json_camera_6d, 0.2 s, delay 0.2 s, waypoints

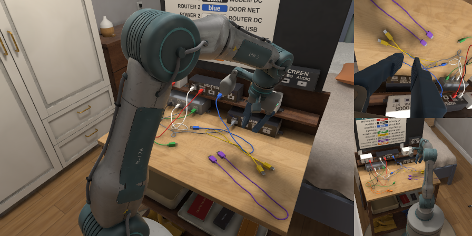R 242 21 806, -8 72 69, -79 -47 40, 23. Base. Camera 645, -5 -83 -56
{"arm": {"position": [0.242, 0.021, 0.806], "rotation": [-0.614, 0.513, -0.599, -0.785, -0.472, 0.400], "gripper": 0.023}, "base": [0.000, 0.000, 0.000]}

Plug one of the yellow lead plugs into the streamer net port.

{"arm": {"position": [0.253, 0.045, 0.810], "rotation": [-0.888, 0.332, -0.317, -0.459, -0.639, 0.617], "gripper": 0.023}, "base": [-0.001, 0.000, 0.000]}
